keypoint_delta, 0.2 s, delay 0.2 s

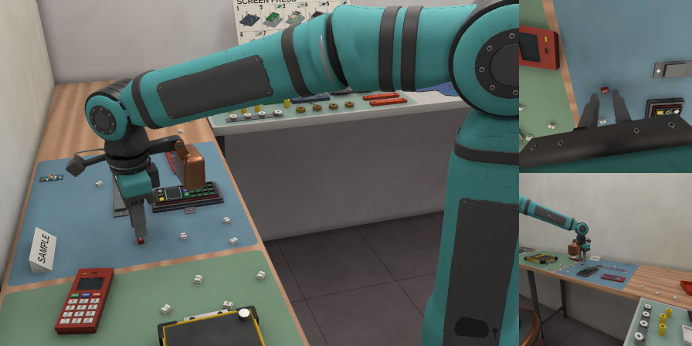R -218 514 716, 1 100 1, -42 0 91, 24. Camera 1372, 0 49 87, 100 0 0

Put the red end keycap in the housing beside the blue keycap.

R499504498501499500500500500
